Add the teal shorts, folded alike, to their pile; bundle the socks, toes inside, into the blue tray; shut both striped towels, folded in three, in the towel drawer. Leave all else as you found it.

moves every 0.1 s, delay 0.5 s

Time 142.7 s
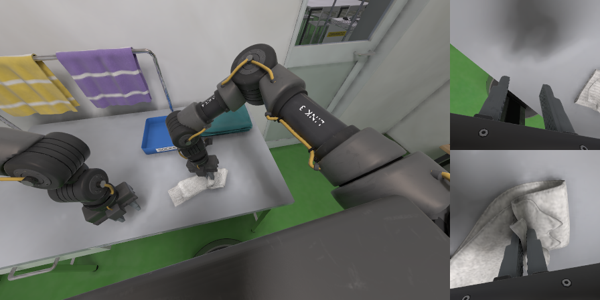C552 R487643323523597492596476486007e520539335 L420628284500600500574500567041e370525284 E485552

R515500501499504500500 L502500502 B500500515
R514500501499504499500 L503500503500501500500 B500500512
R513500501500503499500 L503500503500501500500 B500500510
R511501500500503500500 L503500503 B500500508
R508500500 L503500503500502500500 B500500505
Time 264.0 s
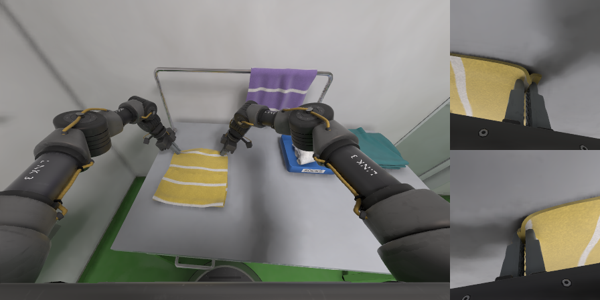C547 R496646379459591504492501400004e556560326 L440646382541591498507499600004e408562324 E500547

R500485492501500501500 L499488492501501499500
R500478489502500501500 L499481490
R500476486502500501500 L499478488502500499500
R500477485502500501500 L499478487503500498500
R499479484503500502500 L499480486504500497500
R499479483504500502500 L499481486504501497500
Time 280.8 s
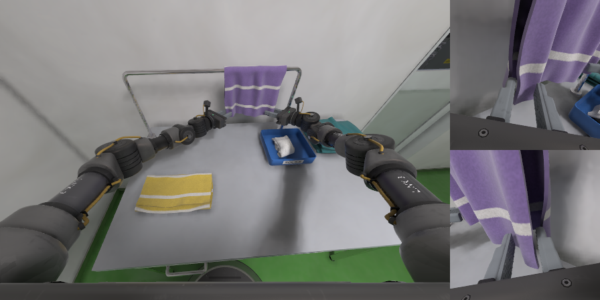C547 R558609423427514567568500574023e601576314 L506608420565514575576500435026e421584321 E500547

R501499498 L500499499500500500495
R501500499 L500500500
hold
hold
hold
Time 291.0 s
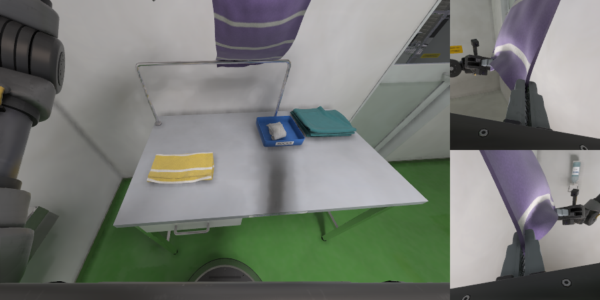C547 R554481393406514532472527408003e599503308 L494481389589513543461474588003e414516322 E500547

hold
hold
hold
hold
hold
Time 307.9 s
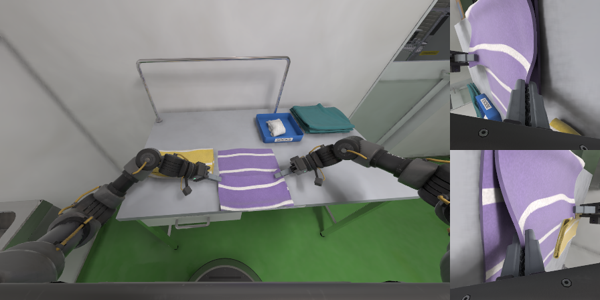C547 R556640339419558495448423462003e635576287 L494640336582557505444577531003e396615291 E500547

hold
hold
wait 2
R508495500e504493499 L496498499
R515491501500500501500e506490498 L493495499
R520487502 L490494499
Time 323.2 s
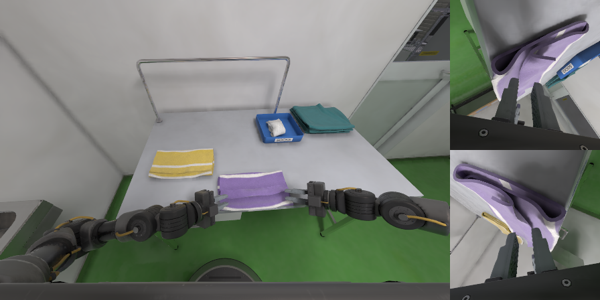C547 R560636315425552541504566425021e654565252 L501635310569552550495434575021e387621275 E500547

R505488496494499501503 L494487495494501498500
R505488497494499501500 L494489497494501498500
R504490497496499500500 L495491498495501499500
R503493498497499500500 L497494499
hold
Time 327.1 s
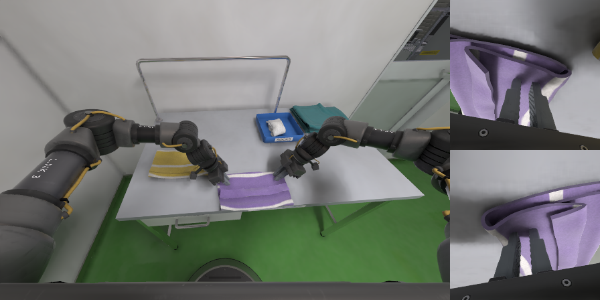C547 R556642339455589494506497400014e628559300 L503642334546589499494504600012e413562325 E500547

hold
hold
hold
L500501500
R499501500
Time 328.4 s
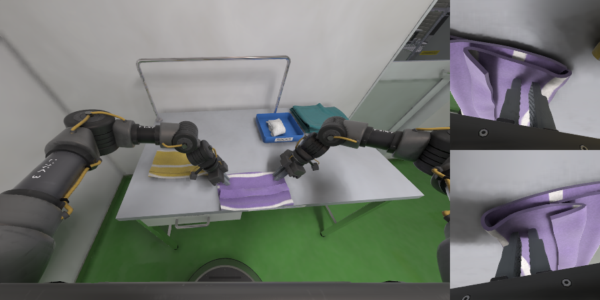C547 R556642339455589494506497400012e627559300 L503642334546589500494503600012e413562325 E500547

R500501496500500500508 L501500496500500500507
R501500496 L501501496
R501500496500500500507 L500500496500500500507
R500501495 L500500495
R500501495500500500507 L500500495500500500507
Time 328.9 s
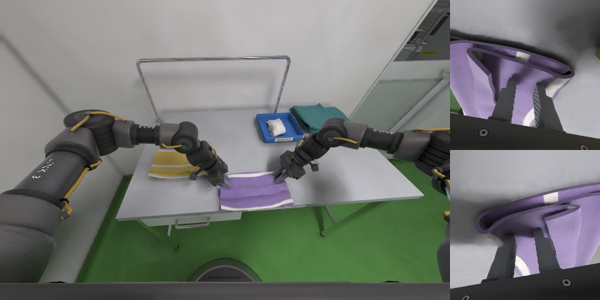C547 R556643338455589494506497400026e628560300 L503642333546589500494503600026e413562325 E500547

R500501495 L501500495
R501500495500500500508 L501500496500500500507
R500501495 L501500496
R500501496500500500507 L500500496500500500507
R500501496 L500500495
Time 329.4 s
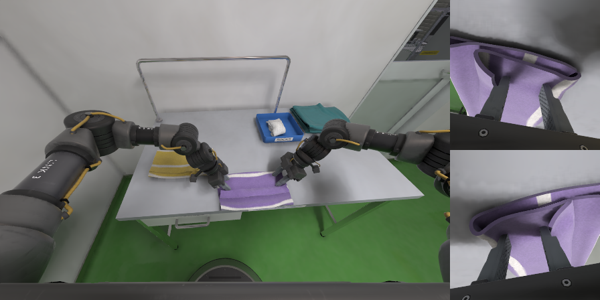C547 R556643336455589494506497400046e629560299 L503642331546589500494503600046e413563325 E500547

R500500496500500500507 L500500496499500500507
R500500495 L501500495
R500501495500500500507 L501500496500500500507
R501501495 L501500495
R500501495500500500507 L500500496500500500507
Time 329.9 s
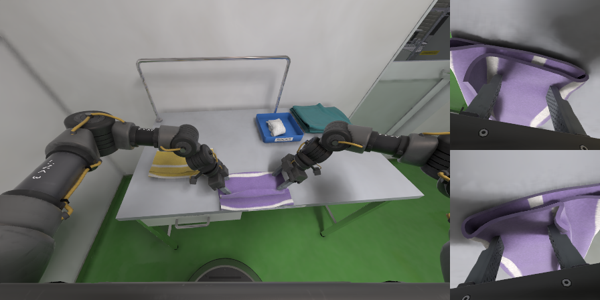C547 R556643333454589494506497400061e630560298 L503642329546589500494503600061e413563325 E500547

R500500495 L500500495
R500501495499500500508 L500500496500500500507
R501501495 L500500495
R500501496499500499507 L500500496500500500507
R500501495 L500500495
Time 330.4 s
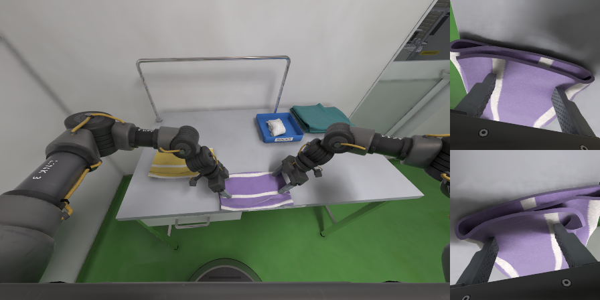C547 R556643331454589495506497400075e631560296 L504642327546589500494503600075e413563325 E500547

L500500497
R500501497
hold
R500501499
hold
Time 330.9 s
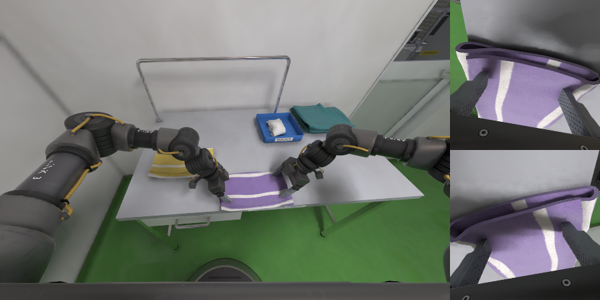C547 R556643329455589494506497400096e632560296 L504642324546589500494503600095e413564325 E500547

R500500500500499500496 L500499500500500500497
R501494500 L500494500
R502487500500500500490 L498487500500500500490
R504481502500500500500 L496481501
R505478505500500499494 L493478502502500501490
R507479510500499497500 L490479505505500501500
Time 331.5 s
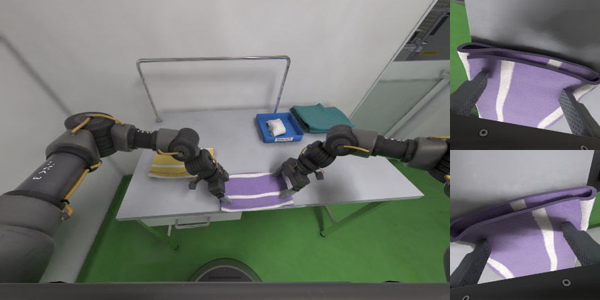C547 R556643328455589494506497400096e633561295 L504642324546589500494503600095e413564325 E500547

R508480516501499496493 L486481508508500502490
R509484523502500496500 L483483510509500502500
R509486527502500496497 L481485511509500502495
R508491525502500496500 L483489510507500501500
R506495519 L487494507505500501500
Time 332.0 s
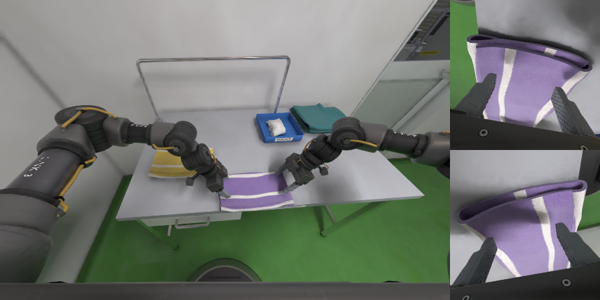C547 R558635330456590494507497400080e633556295 L501634325545589503493500600075e410557325 E500547

R504498511 L492497505
hold
L500500500
hold
hold
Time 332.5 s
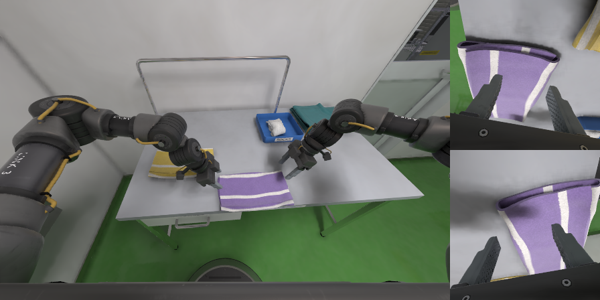C547 R563629341462592497507499400070e630551299 L493627329543589514493487599060e404551324 E500547

hold
B499500501
B491500508
B476500521
R498498498e499495502 B461499536
R497496495501500499500e499496503 L497497494 B451498545
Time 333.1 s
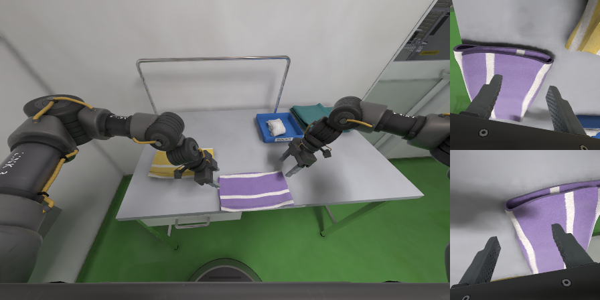C547 R563628342462592497507499400070e629550299 L493627330543589515494486599060e403551323 E500547

B449498546
B453498540
B466499530
B483500515
R502503503 L502501504
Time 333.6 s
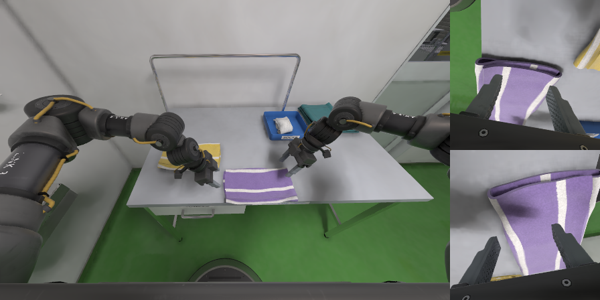C547 R563629342462592496507499400070e630550298 L492628329542589515494487599060e405551326 E500547

hold
L501501502
hold
hold
hold
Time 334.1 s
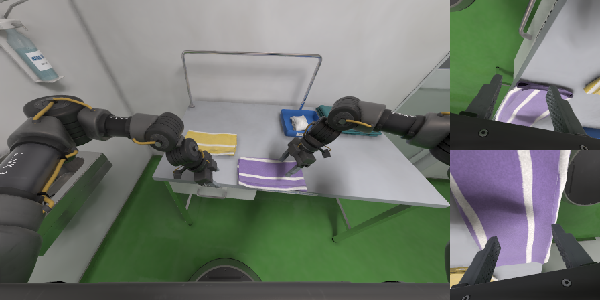C547 R563629343463593497507500400070e629550301 L492627330543589515493486599060e403551324 E500547

hold
L497504495503501501497
L494508487508502501500
L490514480513504502500
L488519477515505502491
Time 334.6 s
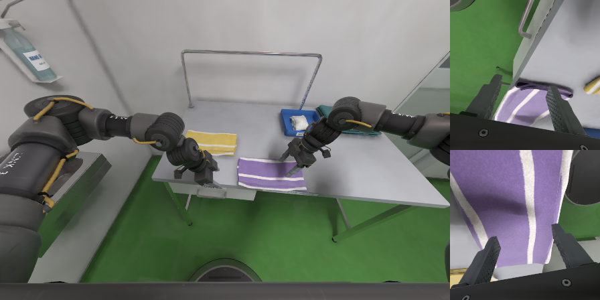C547 R563629342463593497507500400070e629550300 L493627330543589515494486599060e403551324 E500547

L488523478516506503500
L489525481517505503496
L492525487518505503500
L494526491517505502496
L495524496516504502500
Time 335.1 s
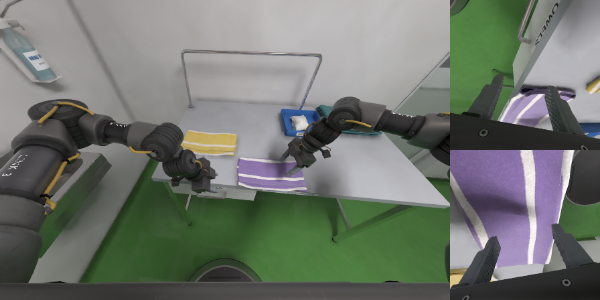C547 R563629342463593497507500400070e629550300 L489632324542587526498472596048e403556323 E500547

L497522499514502501500
L496518502511500501500e468555462
L495512502507499502500e477531475
L497503502e492503494
L501499501501500500497e500492505
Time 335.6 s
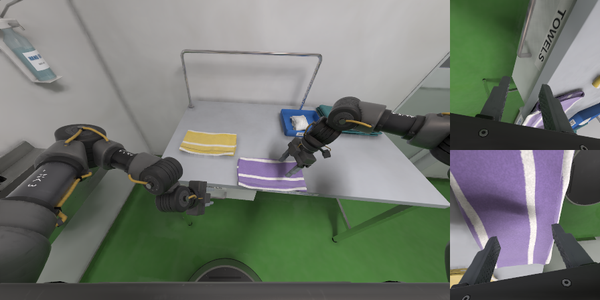C547 R563629342463593497507500400070e629550300 L485643318542580544507449586040e403570321 E500547

L505502500501500498500e492507492
L501506501503499499500e480528473
L498509501505499500500
L497507503506499500500
L496507505506499500500
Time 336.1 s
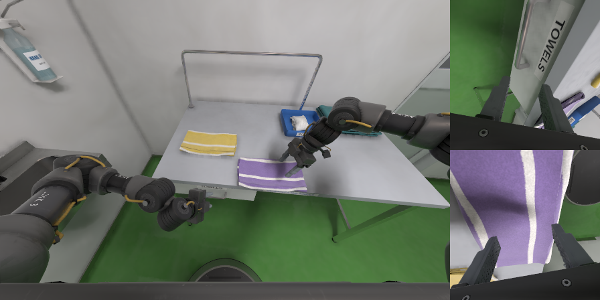C547 R563629342463593497507500400070e629550300 L484650318540574554509438578040e393589310 E500547

L495508507506499501500e500540463
L494511509507498501497e506538466
L492521512511498500500
L488529515515497501500
L488528514516496502500
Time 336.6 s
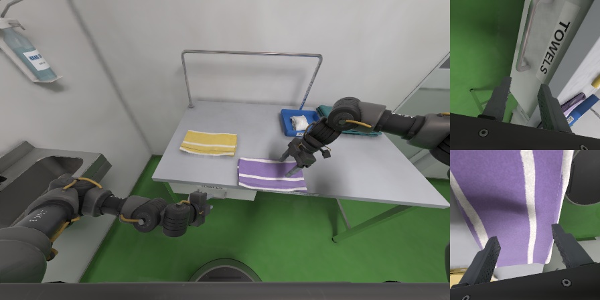C547 R563629342463593497507500400070e629550300 L484654318540570559508434574037e387605295 E500547

L492521511512497501500
L497511507507498500500
L499504504503499500497
L500501500501500500497
L500500500500500500497
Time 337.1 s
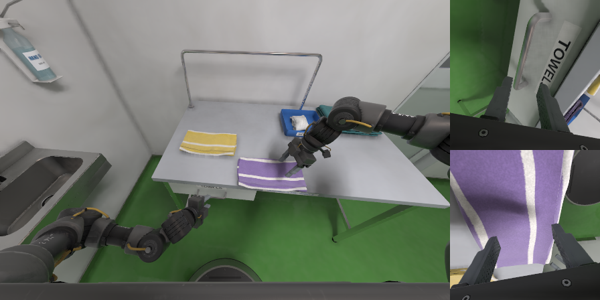C547 R563629342463593497507500400070e629550300 L480663323537562570507423564034e389617283 E500547

hold
L500499500500500500497
L500499500500500500497
hold
L500500500
hold
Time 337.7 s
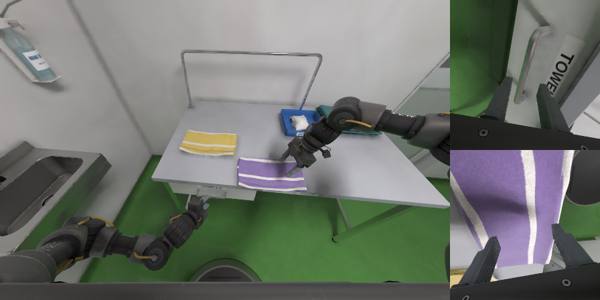C547 R563629342463593497507500400070e629550300 L479667325535556575506418557034e391622277 E500547

hold
L501502502
L502505505
L503508508501500500500
L504510510
L505510510
L505509511e505497509
L505509511e505497509
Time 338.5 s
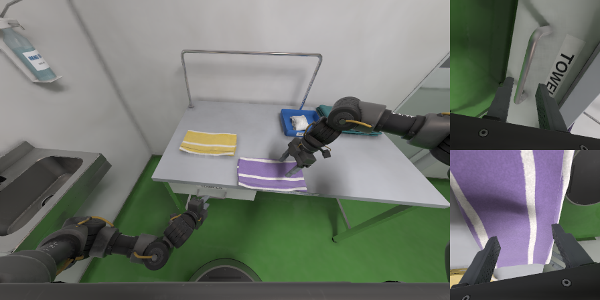C547 R563629342463593497507500400070e629550300 L479667325535556575506418557031e391622278 E500547

L504508512e505497509
L504506509
L503504507
hold
hold
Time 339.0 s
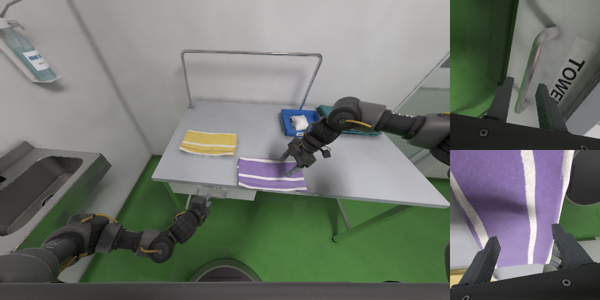C547 R563629342463593497507500400070e629550300 L481672330535555576506418557031e394621281 E500547

hold
L500500500500500500469
hold
hold
hold
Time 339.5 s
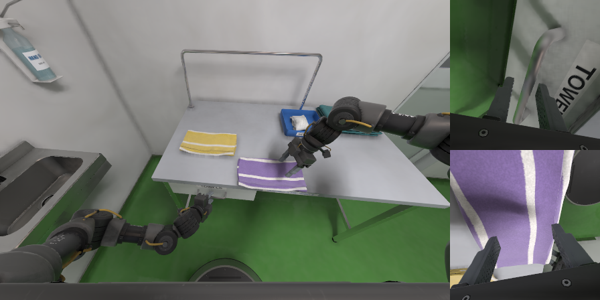C547 R563629342463593497507500400070e629550300 L483674334535555576506418557031e395621283 E500547

hold
hold
hold
hold
L500501497
L499501495
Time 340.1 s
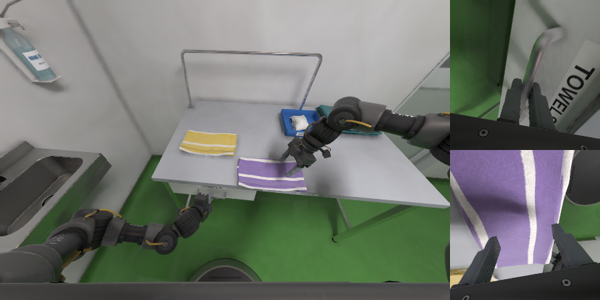C547 R563629342463593497507500400070e629550300 L483674334535555576506418556011e395621283 E500547

L499501492
L499501492
L499501492
L499501493
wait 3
L500502494499500500500
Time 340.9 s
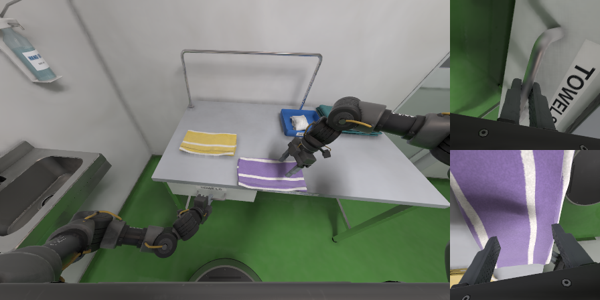C547 R563629342463593497507500400070e629550300 L483674332535555576506418556011e395622281 E500547

L499502488498501500500
L498502481497501500500
L498502478496501500500
L498502476496501500500
L498502476496501499500e496502492
L498502476496501499500
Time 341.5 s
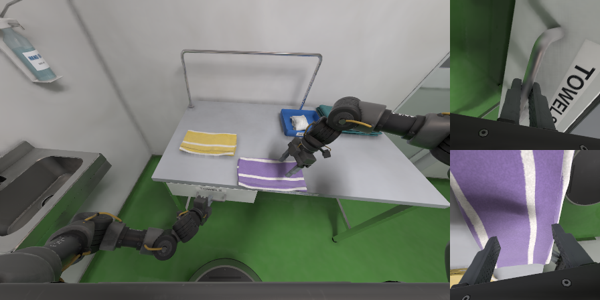C547 R563629342463593497507500400070e629550300 L482674331535555576506418556011e395622280 E500547

L498502476496502499500
L498502475496502499500
L498502475496502499500
L499502475496502499500
L499502476496502499500
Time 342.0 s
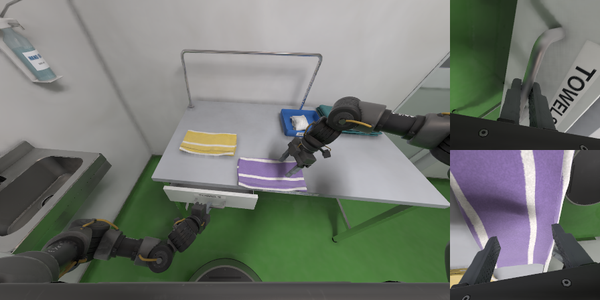C547 R563629342463593497507500400070e629550300 L481674320536558573507420560012e393625275 E500547

L499502476496502499500e496502491
L499501475496502498500e496502491
L499501475496502498500e495502490
L499501476e495502488
L499501481497502499500
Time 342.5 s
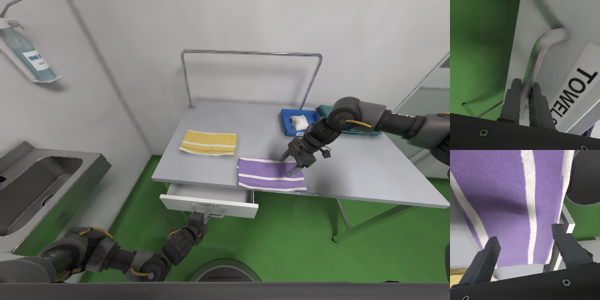C547 R563629342463593497507500400070e629550300 L480674309538561569507423564012e391627269 E500547

L500501485
hold
L501501495499501499500
hold
hold
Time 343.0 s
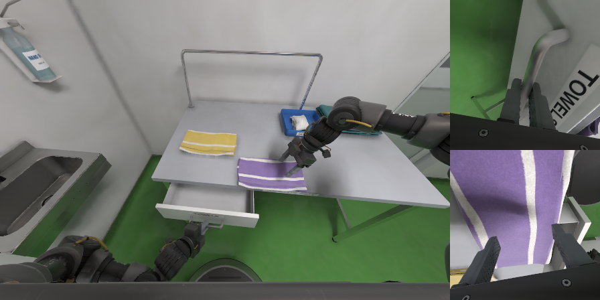C547 R563629342463593497507500400070e629550300 L479674299540564566508426567012e390628263 E500547

hold
L501501497
L501501494
L501501492499501499500
L501501491
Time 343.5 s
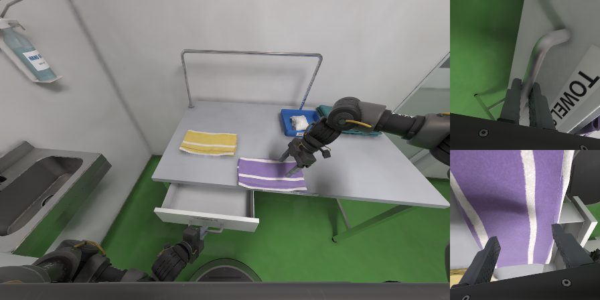C547 R563629342463593497507500400070e629550300 L479675296541564565508427568011e389628262 E500547

L501501492498502499500
L501501491
L501501491
L501501491498501499500
L501501491
L501501491
